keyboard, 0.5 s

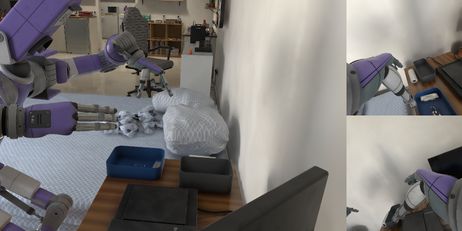R -175 239 598, 49 37 78, 87 -29 -41, 96, tips 15 -12 123, 21 106 124, 4 106 125, -13 107 122. L -57 311 1009, 9 95 -28, -99 10 3, 72, tips 15 12 123, 16 -106 124, 6 -44 74, -10 -40 66. Camera 590, 1 36 93, 100 -3 0

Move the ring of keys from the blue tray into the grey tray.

L> a32 f66 s21 i16 e38 l6 x1
